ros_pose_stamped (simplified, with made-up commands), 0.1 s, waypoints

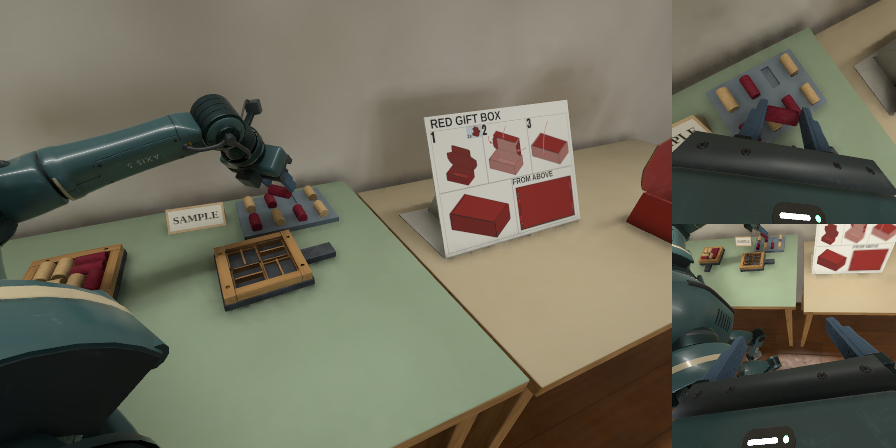R 249 -283 1215, 35 70 -62, 92 -37 10, 110. L 516 476 956, 64 13 -76, 20 -98 0, 45. Base. Head 34 34. Camera 102 50 1248, 68 47 -56, 57 -82 0
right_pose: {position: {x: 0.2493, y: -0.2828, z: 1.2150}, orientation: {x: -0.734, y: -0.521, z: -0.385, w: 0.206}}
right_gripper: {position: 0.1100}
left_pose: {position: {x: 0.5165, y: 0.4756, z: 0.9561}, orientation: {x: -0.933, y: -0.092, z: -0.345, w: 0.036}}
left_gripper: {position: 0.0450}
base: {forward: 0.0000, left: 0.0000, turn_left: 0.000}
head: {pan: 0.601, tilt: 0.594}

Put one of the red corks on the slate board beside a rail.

right_pose: {position: {x: 0.2491, y: -0.2829, z: 1.2142}, orientation: {x: -0.734, y: -0.521, z: -0.385, w: 0.206}}
left_pose: {position: {x: 0.4835, y: 0.4530, z: 0.9561}, orientation: {x: -0.910, y: -0.232, z: -0.334, w: 0.087}}
left_gripper: {position: 0.0398}
base: {forward: -0.0002, left: 0.0006, turn_left: -0.001}
head: {pan: 0.596, tilt: 0.593}
